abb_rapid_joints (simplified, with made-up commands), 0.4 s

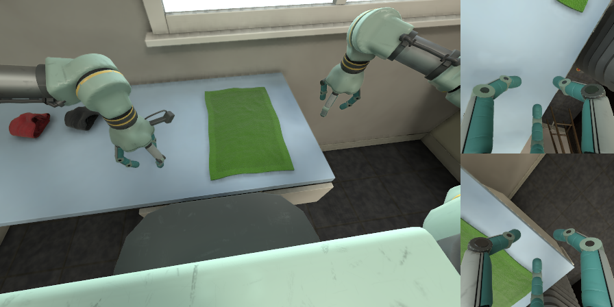R joints 84 60 -79 98 118 -117 -117, 516 -408 947, 12 -12 -99, -97 -22 -9, 62, tips 0 -39 147, 34 19 147, -34 19 147. L joints 105 42 -109 125 -113 92 -75, 401 174 931, 0 1 -100, -63 -78 -1, 60, tips 0 38 147, 33 -19 147, -33 -19 147. Torso joints 343. Base. Head -8 56. Camera 96 -13 1365, 55 -8 -83, -14 -99 0
T_ROB_R: MoveAbsJ [84.4,60.4,-78.8,98.1,117.5,-117.3,-116.7], v10, fine, tool0;
T_ROB_R: g_MoveTo 62.3;
T_ROB_R: Set_thumb [0.0,-39.3,146.7];
T_ROB_R: Set_index [33.8,19.2,146.9];
T_ROB_R: Set_middle [-34.2,19.3,146.6];
T_ROB_L: MoveAbsJ [104.8,41.5,-108.9,125.0,-113.3,91.6,-75.2], v10, fine, tool0;
T_ROB_L: g_MoveTo 60.0;
T_ROB_L: Set_thumb [0.0,37.8,146.8];
T_ROB_L: Set_index [33.1,-19.2,146.6];
T_ROB_L: Set_middle [-32.9,-18.9,146.8];
Set_torso [342.6];
Set_base [0.0,0.0,0.0];
Set_head [-8.1,56.0];

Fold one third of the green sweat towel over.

T_ROB_R: MoveAbsJ [84.6,60.2,-79.0,98.4,117.7,-117.6,-116.1], v300, fine, tool0;
T_ROB_R: g_MoveTo 62.2;
T_ROB_R: Set_thumb [0.0,-39.9,146.5];
T_ROB_R: Set_index [33.9,19.7,146.6];
T_ROB_R: Set_middle [-34.3,19.6,146.3];
T_ROB_L: MoveAbsJ [104.8,42.0,-108.9,125.1,-113.3,91.5,-75.4], v300, fine, tool0;
T_ROB_L: g_MoveTo 59.9;
T_ROB_L: Set_thumb [0.0,37.6,146.8];
T_ROB_L: Set_index [33.2,-19.3,146.5];
T_ROB_L: Set_middle [-32.9,-19.0,146.7];
Set_base [-8.2,-88.6,0.0];
Set_head [-8.2,56.0];
